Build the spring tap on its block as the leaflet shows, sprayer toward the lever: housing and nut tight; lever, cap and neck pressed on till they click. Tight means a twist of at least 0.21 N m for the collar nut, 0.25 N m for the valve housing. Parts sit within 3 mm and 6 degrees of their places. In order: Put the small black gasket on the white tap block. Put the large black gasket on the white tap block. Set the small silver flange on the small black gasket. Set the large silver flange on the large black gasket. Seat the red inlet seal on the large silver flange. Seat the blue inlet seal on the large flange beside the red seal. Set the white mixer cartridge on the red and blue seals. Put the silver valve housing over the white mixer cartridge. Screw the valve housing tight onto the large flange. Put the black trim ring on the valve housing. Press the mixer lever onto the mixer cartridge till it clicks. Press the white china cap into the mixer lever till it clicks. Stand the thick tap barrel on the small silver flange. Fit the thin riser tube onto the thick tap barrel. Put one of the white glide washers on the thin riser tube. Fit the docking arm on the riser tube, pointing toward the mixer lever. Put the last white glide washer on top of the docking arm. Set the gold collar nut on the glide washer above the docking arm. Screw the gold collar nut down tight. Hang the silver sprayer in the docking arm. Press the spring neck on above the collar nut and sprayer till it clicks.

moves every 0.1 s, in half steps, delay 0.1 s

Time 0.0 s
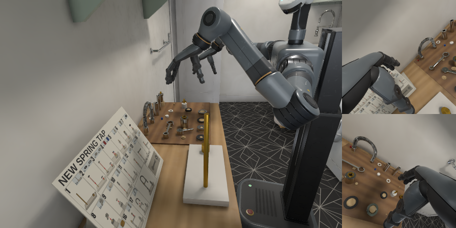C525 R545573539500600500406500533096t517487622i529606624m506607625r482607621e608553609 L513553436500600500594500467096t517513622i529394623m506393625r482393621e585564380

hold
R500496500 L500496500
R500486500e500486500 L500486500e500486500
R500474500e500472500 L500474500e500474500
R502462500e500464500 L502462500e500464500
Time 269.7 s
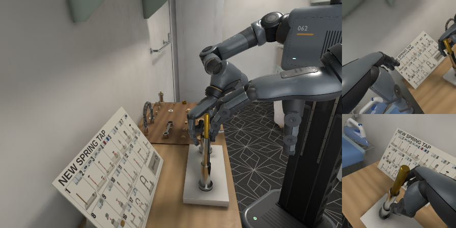C525 R522589389509595469402504482023t517519624i526574625m506544575r487540566e546545502 L533545323475596511589527462096t517513622i529394623m506393625r482393621e645532334

R495490515
R499496504
hold
hold
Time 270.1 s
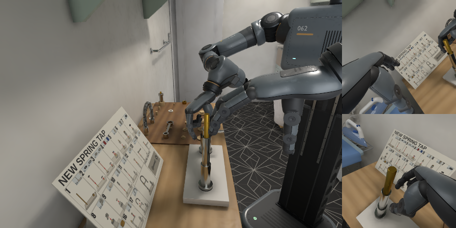C525 R521587392510595469402504482023t517519624i526574625m506544575r487540566e546545504 L533545323475596511589527462096t517513622i529394623m506393625r482393621e645532334

hold
Rt499496501i500505501
Rt499487501i501515501
Rt499476500i502525500
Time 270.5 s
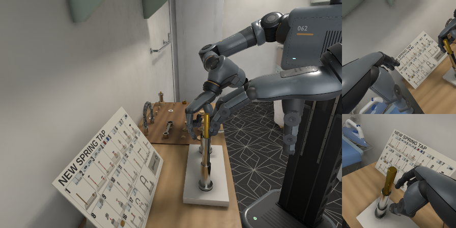C525 R521587392510595469402504482030t517515625i526579626m506544575r487540566e546545504 L533545323476596511589527462096t517513622i529394623m506393625r482393621e645532334

Rt500473498i502525498
Rt501479497i502518497
hold
hold
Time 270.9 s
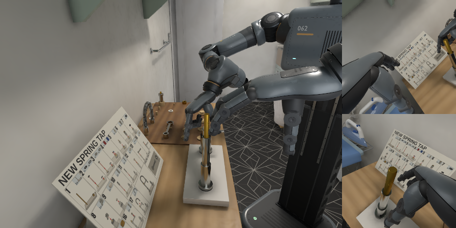C525 R521587392510595469402504482070t517488622i529605624m506544575r487540566e546545504 L533545323476596511589527462096t517513622i529394623m506393625r482393621e645532334

hold
R498506521500504500500t500502501i499493502
R495512546502510502500t500508502i499487502
R492520573502514502500t500511502i499485500e511496557
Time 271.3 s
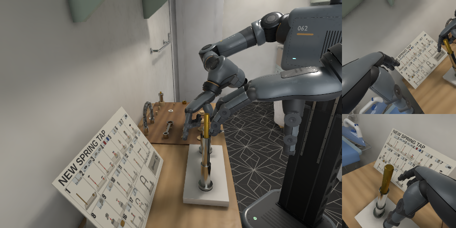C525 R521588396508595469401504485066t517489623i528599625m506544575r487540566e547545508 L533545323476596511589527462096t517513622i529394623m506393625r482393621e645532334

R489524592502518502500t500513501i499489497e516490572
R487528602502520500500i500491491e521488577
R487528602502520500500i500489485
R487528600502520500500t499503496i499489487
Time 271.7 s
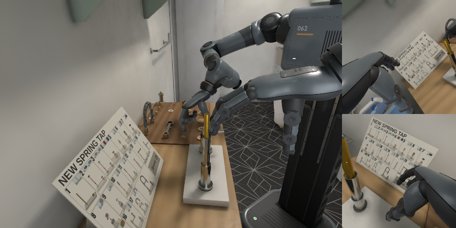C525 R518594418503595469400503500045t517503624i527582617m506544575r487540566e552542524 L533545323476596511589527462096t517513622i529394623m506393625r482393621e645532334

R487526600504520501500t500507491i500496493
R487528602504520501500t500512484i500497497e531468565
R489528600502520500500t500511486i500497499e530460561
R489528600502520500500t500507493i500500499
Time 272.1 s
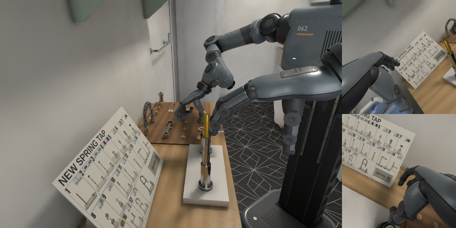C525 R515600441498596471401503516030t517514610i527576609m506544575r487540566e559536539 L533545323475596511589527462096t517513622i529394623m506393625r482393621e645532334

R487528600504520499500t500502502i500495499m500500499r500500499
R485526601504520499500t500503499i500499500m500500501r500500501
R487526600502520500500t500505497i499495499m500500499r500500499
R487528600502520500500t501511495i500493498m500500497r500500497
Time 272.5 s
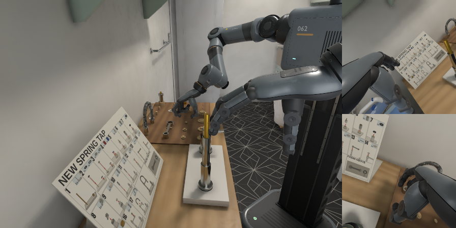C525 R511606464494596473405503531024t517519609i526573608m506544575r487540566e566526549 L533545323475596511589527462096t517513622i529394623m506393625r482393621e645532334

R487528600504520499500t501515495i499487495r500500497
R487526600504520499500t500497500i500503501m500500501r500500501
R485528601502520500500r500500503e517454515
R485528601502520500500e514460510
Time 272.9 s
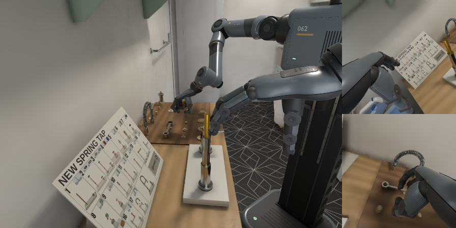C525 R508613487491597476411503545018t518523606i526570608m506544574r487540566e571516554 L533545323475596511589527462096t517513622i529394623m506393625r482393621e645532334

R485526603504520499500i500504501e514468508
R487528600504520499500e509474504
R487528600502520500500e509480504
R485526601502520500500
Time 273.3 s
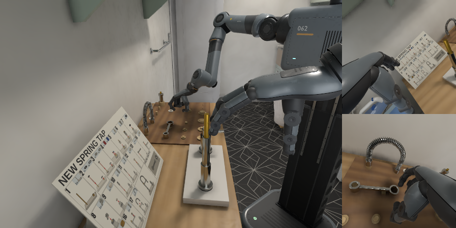C525 R505619510487597479419502559024t517519607i526574609m506544575r487540567e573510555 L533545323475596511589527462096t517513622i529394623m506393625r482393621e645532334

R487526600502520500500
R485526601502522500500
R485526601504522499500
R485528601504520499500
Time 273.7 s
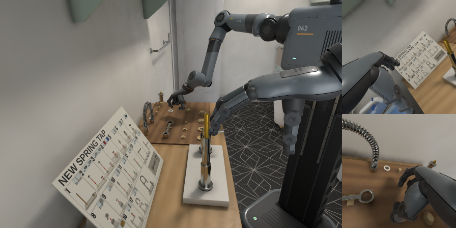C525 R501625532485597483430501571024t517519607i526574609m506544575r487540567e575510556 L533545323475596511589527462096t517513622i529394623m506393625r482393621e645532334

R487528600502520500500
R487526600502520500500
R486524596502520498500
R488520578502516500500
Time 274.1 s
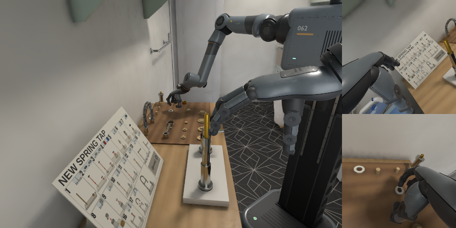C525 R498631555484598487441502581024t517519607i526574609m506544575r487540567e576514557 L533545323475596511589527462096t517513622i529394623m506393625r482393621e645532334

R492512554502510500500
R497506527502506500500
hold
hold
